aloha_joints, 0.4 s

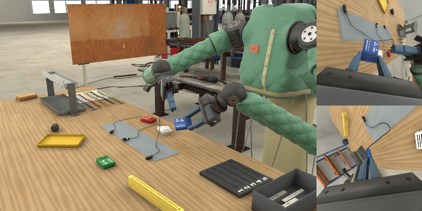R joints 59 32 -63 108 -106 53 -90, 765 93 993, 22 77 -60, -30 -54 -79, 7. L joints 25 38 -20 117 -111 71 30, 747 181 953, 40 -68 -61, -31 -73 61, 44. Torso joints 680. Camera 1443 1082 1369, -50 -81 -29, -85 53 -2
[0.436, 0.660, -0.345, 2.046, -1.937, 1.247, 0.527, 0.40, 1.037, 0.557, -1.106, 1.891, -1.853, 0.927, -1.576, 0.06, 0.680]

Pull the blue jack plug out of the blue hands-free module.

[0.445, 0.675, -0.360, 2.038, -1.912, 1.252, 0.440, 0.31, 1.037, 0.557, -1.106, 1.891, -1.852, 0.928, -1.575, 0.00, 0.680]
